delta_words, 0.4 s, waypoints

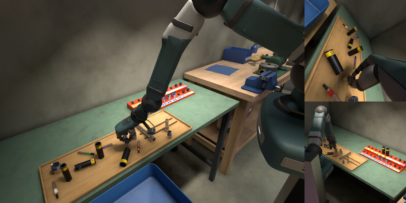R -125 499 550, -2 96 27, -100 0 -8, 2, tips 15 36 124, 15 62 125, 6 44 66. Base. Camera 554, -1 49 87, 100 3 0

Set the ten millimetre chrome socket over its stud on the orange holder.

R right 6 up 34 away 45 cw 4 close 2t501509497i501491497m500500498
